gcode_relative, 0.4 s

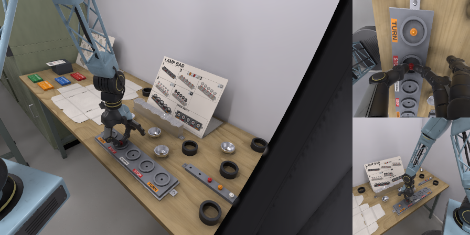R 496 -72 902, 2 0 -100, 90 -43 2, 8, tips 0 -17 176, 30 96 175, 0 15 178, -30 100 174. Camera -55 -470 1487, 79 22 -58, 30 -95 4

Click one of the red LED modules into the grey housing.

G91 G1 X-1.3 Y0.9 Z-8.8 A-1.7 B-4.3 C-0.3 S0.0
M100 (index) 0.0 -0.8 1.1
